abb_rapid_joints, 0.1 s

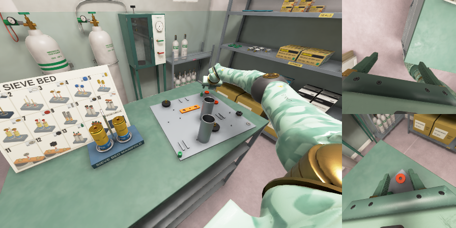R joints 95 57 -101 43 -120 47 28, 647 -683 58, 51 -45 -73, -66 -75 0, 51. L joints 156 74 -127 110 154 -127 78, 409 406 232, 0 0 -100, 0 -100 0, 110. Torso joints 275. Base. Head -34 40. Camera 163 -48 459, 63 -43 -65, -56 -83 0
T_ROB_R: MoveAbsJ [94.7,57.2,-100.9,42.7,-119.7,47.3,28.2], vmax, fine, tool0;
T_ROB_R: g_MoveTo 51.1;
T_ROB_L: MoveAbsJ [156.0,74.0,-127.0,109.6,154.0,-127.2,78.1], vmax, fine, tool0;
T_ROB_L: g_MoveTo 110.0;
Set_torso [274.5];
Set_base [0.0,0.0,0.0];
Set_head [-34.3,40.2];

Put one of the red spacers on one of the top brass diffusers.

T_ROB_R: MoveAbsJ [94.6,56.9,-100.9,42.2,-119.7,47.1,28.3], vmax, fine, tool0;
Set_base [0.1,0.1,0.0];
Set_head [-34.2,40.2];
